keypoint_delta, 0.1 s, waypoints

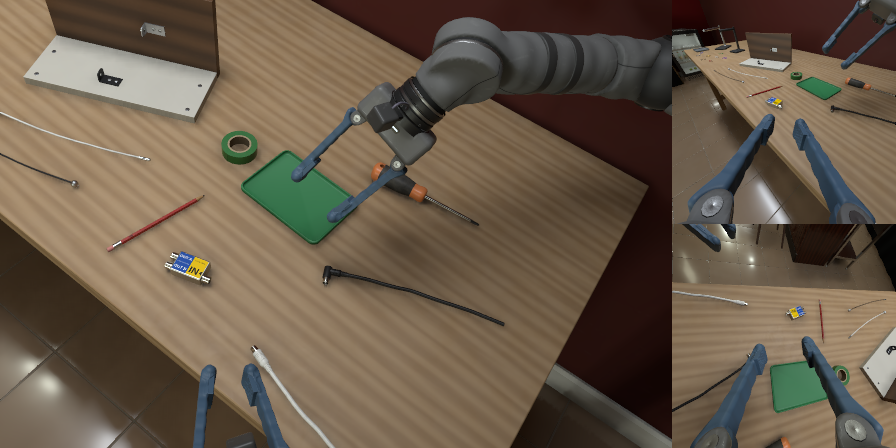R 49 627 493, -61 76 -23, -71 -39 59, 56. L -48 664 238, -20 35 91, 97 18 14, 30. Camera 796, 9 81 57, 99 -11 0

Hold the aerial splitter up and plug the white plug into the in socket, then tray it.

R475526483464481505494488536 L527532518468489501471498484
